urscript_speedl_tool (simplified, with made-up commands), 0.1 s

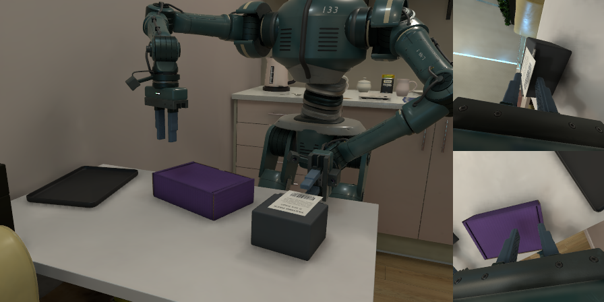R -147 212 936, -1 100 -2, -74 1 67, 34. L 176 300 782, -50 13 -86, 7 99 12, 26. Base. Camera 377, 0 26 97, 100 -1 0

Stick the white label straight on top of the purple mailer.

right: speedl(in_tool([0.000, 0.000, 0.000, 0.00, 0.00, 0.00]), a=5)
right: rq_move(177)
left: speedl(in_tool([0.001, -0.004, 0.002, 0.00, 0.00, 0.00]), a=5)
left: rq_move(195)
set_base([0.000, 0.000, 0.00])
